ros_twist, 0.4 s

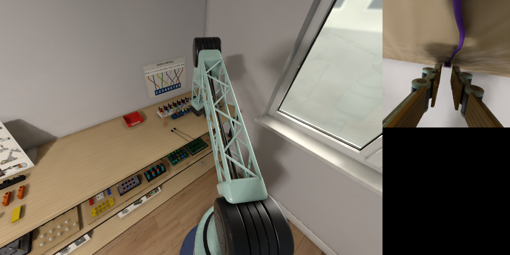R 769 -708 27, 17 -92 -34, 98 18 0, 20. Base. Camera 47 160 752, 59 -44 -68, -60 -80 0

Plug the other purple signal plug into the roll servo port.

twist: {linear: {x: 0.000, y: 0.000, z: 0.000}, angular: {x: 0.00, y: 0.00, z: 0.00}}
gripper: {position: 0.000}
cmd_vel: {linear: {x: 0.000, y: 0.000}, angular: {z: 0.000}}
